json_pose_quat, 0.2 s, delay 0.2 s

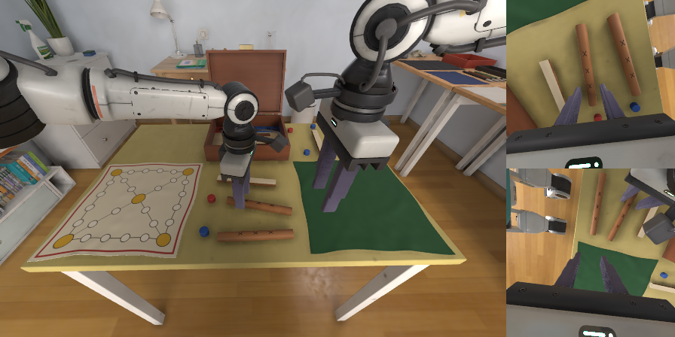R 392 -136 152, 0 0 -100, 100 6 0, 45. L 484 28 32, 0 0 -100, -98 22 0, 42. Base. Head 0 42. Camera 154 0 431, 74 0 -67, 0 -100 0
{"right": {"position": [0.392, -0.136, 0.152], "rotation": [0.002, 0.686, 0.728, -0.001], "gripper": 0.045}, "left": {"position": [0.484, 0.028, 0.032], "rotation": [0.002, -0.625, 0.781, 0.001], "gripper": 0.042}, "base": [0.000, 0.000, 0.000], "head": [-0.001, 0.731]}

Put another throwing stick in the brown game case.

{"right": {"position": [0.391, -0.136, 0.152]}, "left": {"position": [0.484, 0.028, 0.019], "rotation": [0.002, -0.625, 0.780, 0.000]}}
